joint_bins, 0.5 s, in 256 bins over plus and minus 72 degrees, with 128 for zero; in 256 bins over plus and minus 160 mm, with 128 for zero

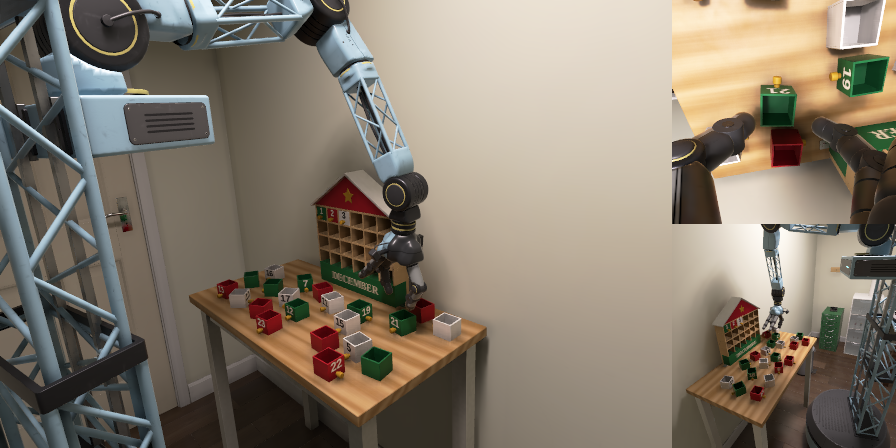R joints 7 76 -24 101 -93 -31 14, 594 -240 108, 6 12 -99, 39 91 14, 60, tips 0 -43 176, 30 122 160, 0 40 178, -30 123 159. Torso joints 858. Camera -294 -697 562, 78 57 -25, 57 -82 -7

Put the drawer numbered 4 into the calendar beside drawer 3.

128 130 128 126 128 128 129 101 128 128 128 128 128 128 128 128 128 128 128 128 128
